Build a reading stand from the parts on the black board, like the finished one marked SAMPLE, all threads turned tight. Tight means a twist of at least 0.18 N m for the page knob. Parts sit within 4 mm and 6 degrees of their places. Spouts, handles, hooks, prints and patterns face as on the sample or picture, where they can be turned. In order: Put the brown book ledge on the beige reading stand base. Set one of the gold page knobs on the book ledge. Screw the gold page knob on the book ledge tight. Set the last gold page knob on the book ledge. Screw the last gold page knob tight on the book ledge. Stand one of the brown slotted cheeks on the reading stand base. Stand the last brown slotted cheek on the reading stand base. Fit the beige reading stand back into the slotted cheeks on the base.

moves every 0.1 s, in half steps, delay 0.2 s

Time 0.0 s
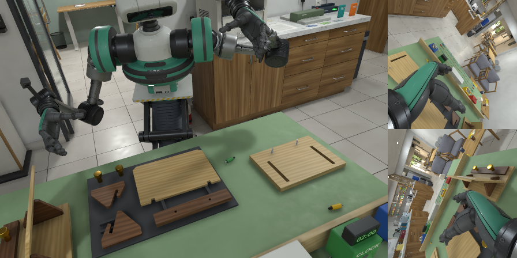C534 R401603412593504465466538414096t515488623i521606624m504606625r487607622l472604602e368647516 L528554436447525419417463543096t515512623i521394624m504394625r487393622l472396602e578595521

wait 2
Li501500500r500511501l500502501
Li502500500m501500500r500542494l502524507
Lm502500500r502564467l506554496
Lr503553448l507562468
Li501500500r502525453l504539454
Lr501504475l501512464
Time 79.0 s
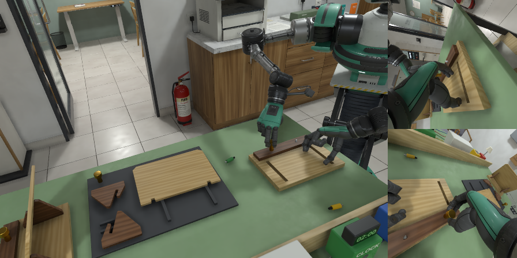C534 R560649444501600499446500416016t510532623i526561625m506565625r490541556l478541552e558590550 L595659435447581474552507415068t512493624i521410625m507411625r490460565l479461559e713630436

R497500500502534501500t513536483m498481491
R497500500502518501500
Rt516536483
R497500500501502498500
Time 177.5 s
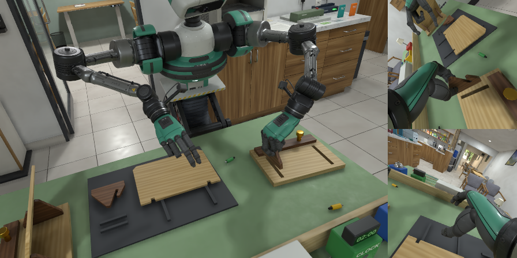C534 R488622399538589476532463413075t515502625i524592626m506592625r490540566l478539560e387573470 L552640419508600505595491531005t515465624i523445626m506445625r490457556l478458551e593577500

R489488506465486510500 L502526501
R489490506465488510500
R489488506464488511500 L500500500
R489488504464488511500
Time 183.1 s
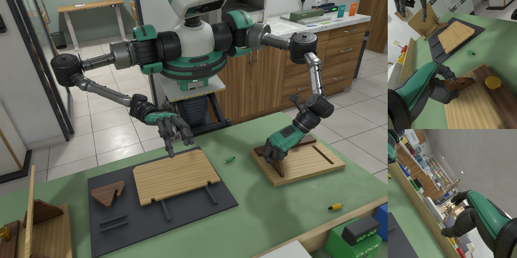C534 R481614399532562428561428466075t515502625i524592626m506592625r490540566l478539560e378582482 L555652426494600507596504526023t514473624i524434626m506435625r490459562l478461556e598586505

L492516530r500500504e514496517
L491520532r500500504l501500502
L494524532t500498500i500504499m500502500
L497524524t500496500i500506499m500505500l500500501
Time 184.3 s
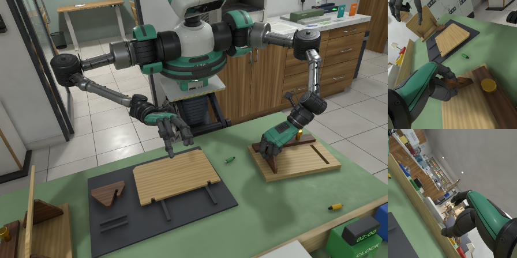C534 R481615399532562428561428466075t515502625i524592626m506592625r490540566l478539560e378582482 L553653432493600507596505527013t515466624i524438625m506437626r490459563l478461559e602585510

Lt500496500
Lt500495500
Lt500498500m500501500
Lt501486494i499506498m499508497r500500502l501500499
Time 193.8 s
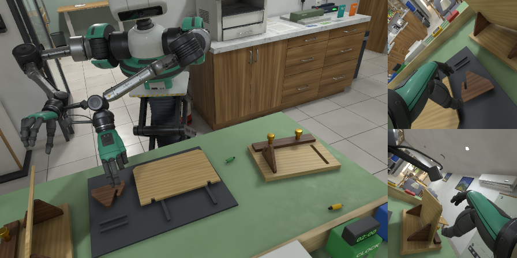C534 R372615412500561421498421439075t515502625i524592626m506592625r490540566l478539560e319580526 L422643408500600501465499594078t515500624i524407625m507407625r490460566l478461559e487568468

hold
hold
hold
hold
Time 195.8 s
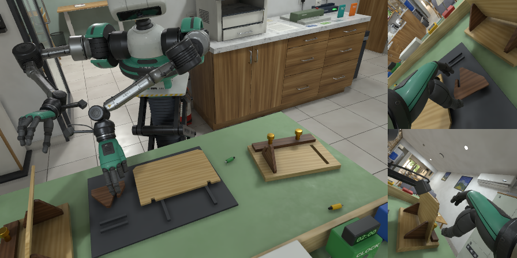C534 R371614412499561421498421439075t515502625i524592626m506592625r490540566l478539560e318580527 L422652408500600502465498594078t515500624i524407625m507407625r490460566l478461559e486573467

L501528498498500499500e501534498
L503524500e501530498
L502514501500500500500
hold
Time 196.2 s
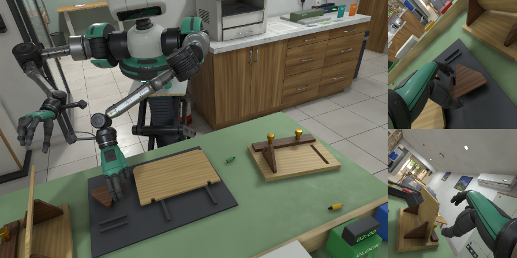C534 R371614412499561421498421439075t515502625i524592626m506592625r490540566l478539560e318580527 L422659408500600502465499594078t515500624i524407625m507407625r490460566l478461559e485579467

hold
Lt500497500i500503500m500503500
Lt500491500i500508500m500509500
L500500500t500488500i500512500m500512500
Lt500496500i500501500m500503500
Lt500495500i500502500m500502500r500500499
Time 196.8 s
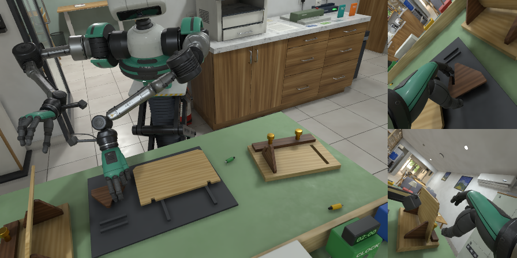C534 R371614412499561421498421439075t515502625i524592626m506592625r490540566l478539560e318580527 L422661408500600502465499594072t515497624i524410625m506410625r490460566l478461559e485581467

Lt501490500i499504500m500503500r500500497l501499498
Lt501485499i499509500m500507499
Lr500500497l501499497
Lt501486498i499510499m500507499r500500497
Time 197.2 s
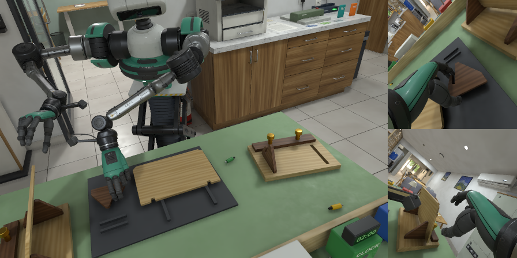C534 R371614412499561421498421439075t515502625i524592626m506592625r490540566l478539560e318580527 L422661408500600502465499594061t515490624i524414625m506415625r490460566l478461559e485581467

Li499511499l500500498
Lr500500497l500500498
L500496500m500504500l500500498
L500488500
L500476500t500486499r500499497l500499498
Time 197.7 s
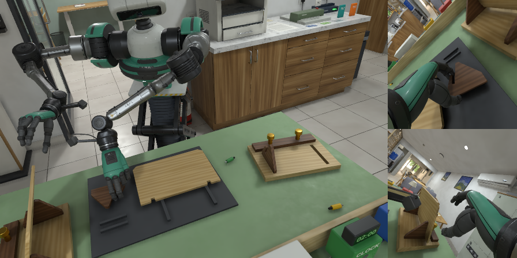C534 R371614412499561421498421439075t515502625i524592626m506592625r490540566l478539560e318580527 L422661408500600502465499594055t515488624i524416625m506420625r490460561l479460556e485581467

L500462500
L502452501
L502454501t501486499m501504499r500499498l500499498
L500460500
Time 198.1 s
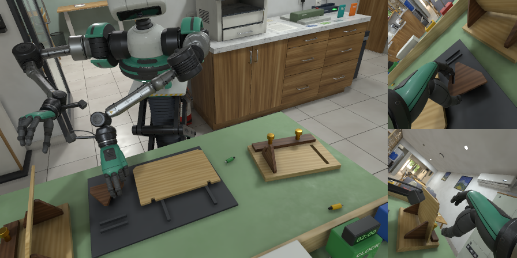C534 R371614412499561421498421439075t515502625i524592626m506592625r490540566l478539560e318580527 L422658408500600501465499594055t515488624i525416625m506420625r490459558l478459553e486579466

L499476502
Lr500498499
hold
hold
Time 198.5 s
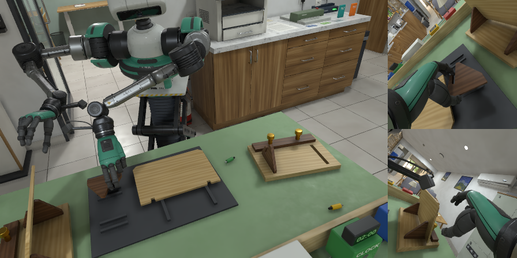C534 R371614412499561421498421439075t515502625i524592626m506592625r490540566l478539560e318580527 L422649408500600501465499594055t514488624i525416625m506420625r490458556l478458551e488575466

R511494496510498495500t500505500i500495500m500494500 L503492503490504496500
R523488491521496491500t500510500i500490500m500489500 L505482504478508494500
R532480488529494488500t500511500i500489500m500488500 L506476508470510492500e513468503
R535478488533492486500t500511500i500489500m500488500 L508474509467512492500e517476502
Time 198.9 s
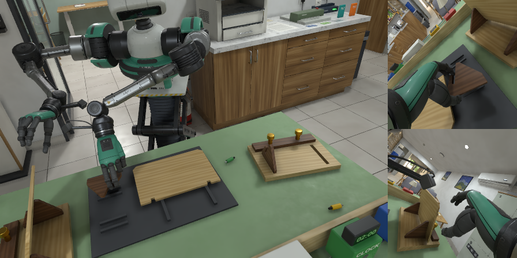C534 R372614412500563423497423437074t515503625i524591626m506591625r490540566l478539560e318580527 L422648408501600499466501594055t514488624i525416625m506420625r490457555l478458551e488574466

R537480487534492485500t500510500i500488500m500488500 L508474509465512491500e517494499
R537480485534492485500t500509500i500488500m500488500 L509474508465512491500t502485498e518504497
R537480485534492485500t500509500i500492500m500495500 L509476508465512491500e521512497
R536482486534492485500t500508500i500494500m500496500 L509476508465512491500e522522496
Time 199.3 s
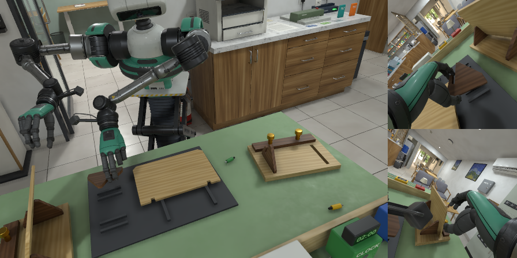C534 R378612410509577437495437423049t515514625i524579626m506577625r490540566l478539560e320573522 L423643409505598478474522594055t514488624i525416625m506420625r490457555l478458551e491570467

R537482487534492485500t500502499i500497499r500500499l501500499 L508476509464512490500e518520497
R537482485534494485500t500501500i500498500 L506476508464512490500e515520497
R537480485534494485500t500502500i500499500 L506476508465512491500e517516499
R536484486534492485500t500508499i500496500m500498499r500500499l500500499 L509478508465512491500e517522499
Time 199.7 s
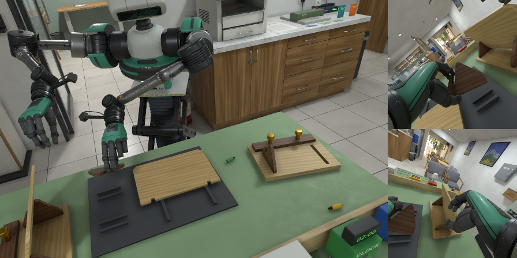C534 R388608408522590462495462408028t515525625i524568625m506568625r490540566l478539560e326563516 L425637410508586450486550585055t515488624i525416625m506420625r490457555l478458551e496573466

R537482485534492485500t500501500i500499500m500500501r500500501l500500501 L509476508464512490500e511512499
R539484486534492485500t499500500i500501500m500500501r500500501 L510478506464512490500e506504500
R539486486534492485500t500498500i500502500l500500501 L509478505465512491500e511510499
R537484485534492485500t500499500 L509476505465512491500e513512500
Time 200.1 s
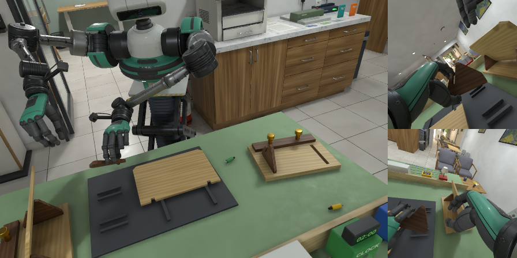C534 R395605405532593483496483402022t515528624i524565625m506567625r490540565l479539559e333557507 L427632410508573432495569572055t515488624i525416625m506420625r490457555l478458551e499577466

R537486485534492485500m500500499 L509478508465512491500e513512500
R540488487533494483500 L510478506465512491500e516516500
R543502493532494485500 L509484505470512492500e520524501
R545514497526494488500 L506486502477508493500e520524501
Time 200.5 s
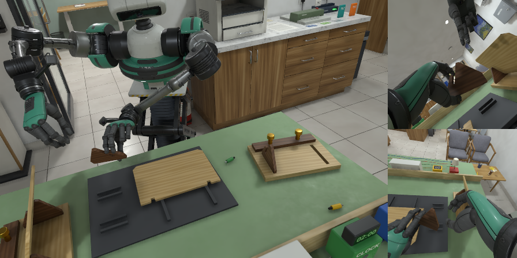C534 R404601402544589512503512401025t515527624i524567625m506567626r490540566l479539560e343558497 L429626411504549413507587549055t515488624i525416625m506420625r490457555l478458551e501578466

R537522503517496493500 L504490501485504495500t502486499i497510500
R525526508
R512512508
hold
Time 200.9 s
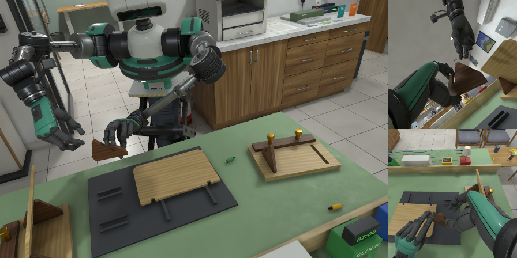C534 R413602402550581529508529405025t515527624i524567625m506567625r490540566l479539560e352562489 L430623411501534406514593534055t515488624i525416625m506420625r490457555l478458551e505583466

hold
hold
R507512504502500501500
R515522510502502504500
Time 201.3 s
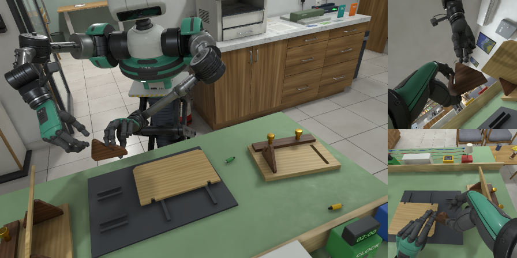C534 R415605403551581530509530405025t515527624i524567625m506567625r490540566l479539560e352563489 L430622411500533405514594532055t515488624i524416626m506420625r490457555l478458551e505582466

R521530516
R522532517
R524538515
R522536514
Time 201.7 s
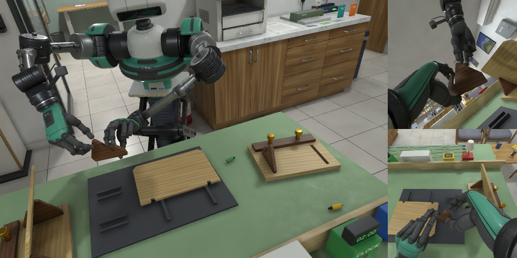C534 R417609405549581531507531405025t515527624i524567625m506567625r490540566l479539560e352563489 L430622411500533406514593533055t515488624i524416626m506420625r490457555l478458551e505583466

R519532511
R515524510
R508514507
Lt500486498m502504499
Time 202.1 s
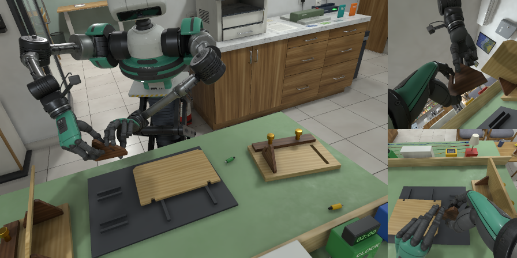C534 R422617408549581530507531405025t515527624i524567625m506567625r490540566l479539560e351565489 L430622411500533406514593533055t515488624i524416626m506420625r490457555l478458551e505583466

hold
Rt500502500i500498500m500498500
Rt500504500i500495500m500496500
Rt500504500m500496500
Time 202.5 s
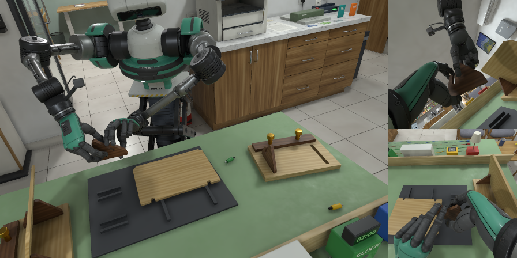C534 R423619408549581530507531405025t515527624i524567625m506567625r490540566l479539560e351566489 L430622411500533406514593533055t515488624i524416626m506420625r490457555l478458551e505582466

Rt500504500i500495500m500496500
Rt500503500i500495500m500496500
Rt500503500i500495500m500496500
Rt500503500i500495500m500496500
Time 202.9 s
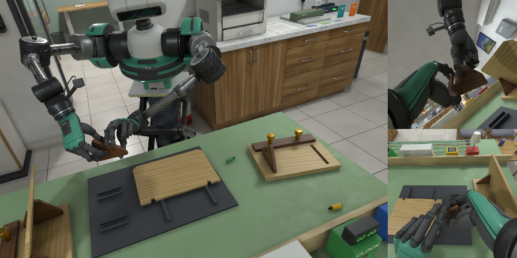C534 R423619408549581531507531405018t515530624i524562625m506563625r490540566l479539560e351566489 L430622411500533406514593533055t514488624i524416626m507420625r490457555l478458551e505582466

Rt500504500i500498500m500496500
Rt500504500i500500499m500496500
Rt500502500m500495500
Rt500503499i499496499m500499499
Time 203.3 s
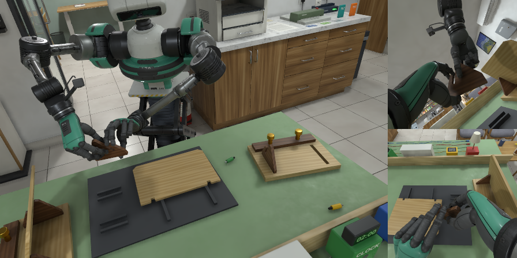C534 R423619408549581530507531405009t515534624i524558626m506559625r490540566l479539560e351566489 L430622411500533406514593533055t514488624i524416626m507420625r490457555l478458551e505582466

Rt501510497i499493499m500496498r500500498l500500498
Rt502517494i498490498m499494496r500500497l501500497 Lt503485499i497510499m501503500
Rt502518493i498490497m499492496
Rt502518493i498489496m499491496r500500497l501501497
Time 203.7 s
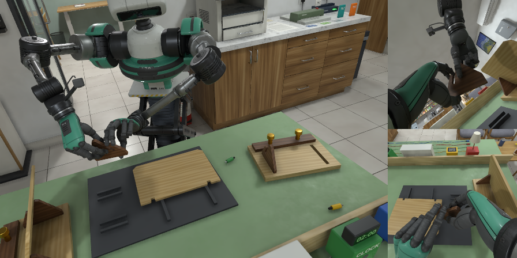C534 R423619408549581530507531405007t515535624i524557625m506557625r490540566l479539560e351566489 L430622411500533406514593533055t514488624i524416626m507420625r490457555l478458551e505582466

Rr500500497
Rl501500498
Rr500500497l500500498
hold
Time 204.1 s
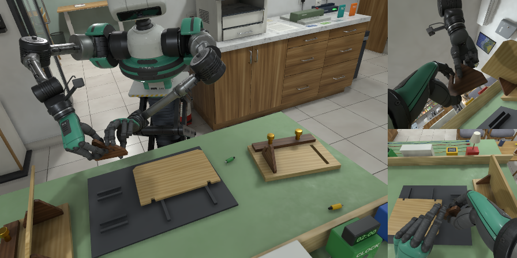C534 R423619408550581530507531405005t515536624i524556626m506556625r490540562l479540556e351566489 L430622411500533406514593533056t515488624i524416626m507420625r490457555l478458551e505582466

Rr500501497l500500498
hold
Rr500501498l500501498 Lt500492500i499505500m500502500
Lt500499500i500500501m500501500e507510501
Re502494501 Lt500501500i500499500m500499500
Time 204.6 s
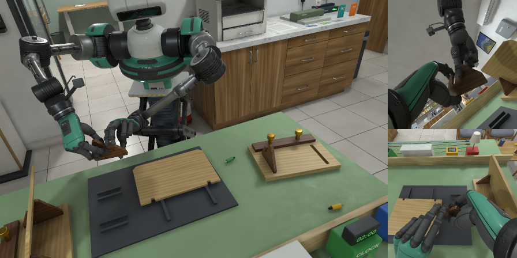C534 R423619408549581530507531405005t515536624i524556626m506556625r490541558l479540553e351566489 L430622411500533406514593533056t515488624i524416626m507420625r490457555l478458551e505582466

Rt501517494r500501499l500501499 Lt500501500i500498500m500498500
Lt500502500i500498500m500497500
Lt500502500i500497500m500496500
Rm500492496r499501499 Lt501509500i500492500m500489500r500502504l500501503
